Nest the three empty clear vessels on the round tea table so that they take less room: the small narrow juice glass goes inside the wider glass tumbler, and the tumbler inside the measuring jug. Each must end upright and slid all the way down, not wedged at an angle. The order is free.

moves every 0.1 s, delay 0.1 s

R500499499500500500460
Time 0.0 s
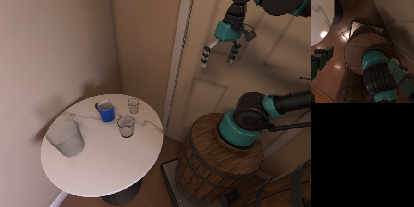C544 R571577391500600500594500535116

R492503497500500500460
R479510495500500500460
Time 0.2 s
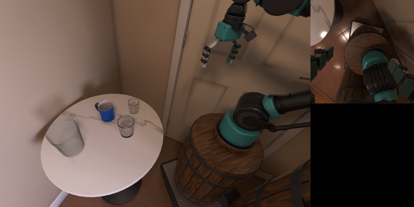C544 R571577391500600500594500535116

R466516492
R458519490500500500460
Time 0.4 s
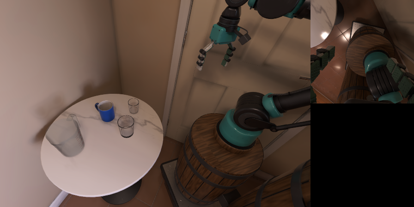C544 R565580390500600500594500535107

R454521489500500501460
R454522489499500501460
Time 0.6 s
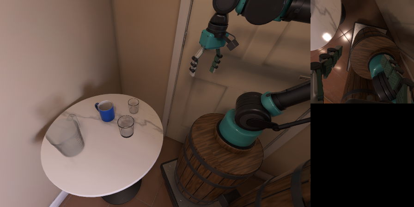C544 R556585387501600501594499535080

R454522489499500501460
R454522489500500501462
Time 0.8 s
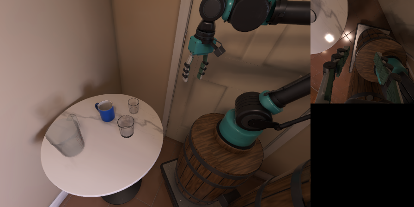C544 R546590385501600500594499535051

R454523489
R454523490
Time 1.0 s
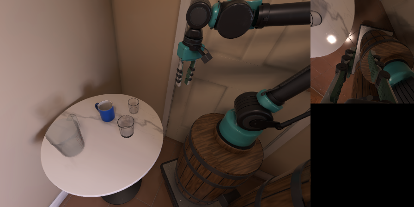C544 R536595382500600501594499535022

R454523490
R454522489
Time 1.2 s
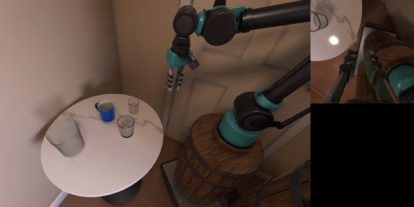C544 R526600380500600501594499535020

R455522489
R455523490
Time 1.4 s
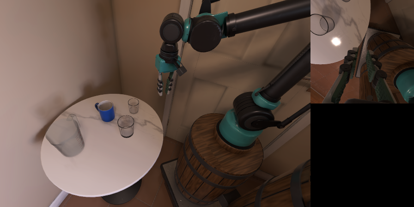C544 R516605377500600501594499535020

R455523490
R456523489
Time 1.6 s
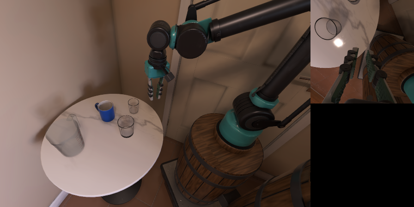C544 R507610375500600501594500535020

R457524489
R457524490
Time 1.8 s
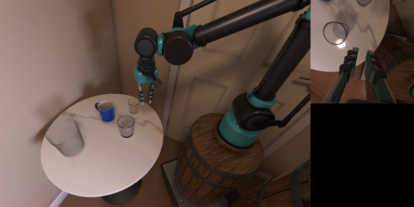C544 R497616372500600501594500535020

R457525490
R458526490
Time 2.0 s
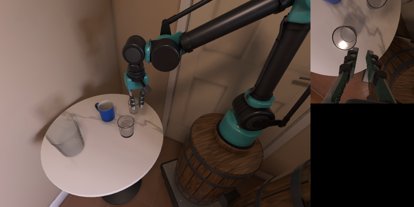C544 R488621370500600501594500535020

R464525491
R473522493
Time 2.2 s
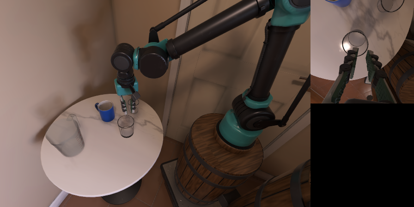C544 R479628368500600500594500535020

R484514496
R494505498
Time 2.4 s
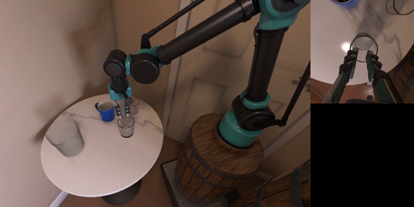C544 R473632366500600500594500535020

hold
hold
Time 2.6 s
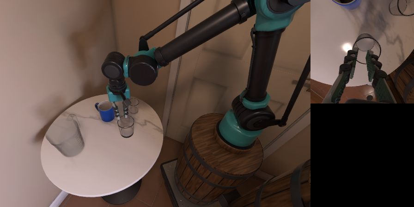C544 R472633366500600500594500535020

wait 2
R502498500
R502497500
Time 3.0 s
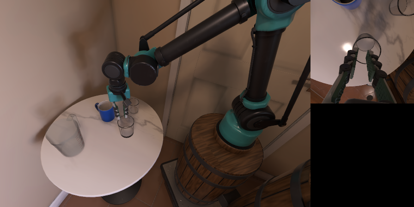C544 R472633366500600500594500535020

hold
hold
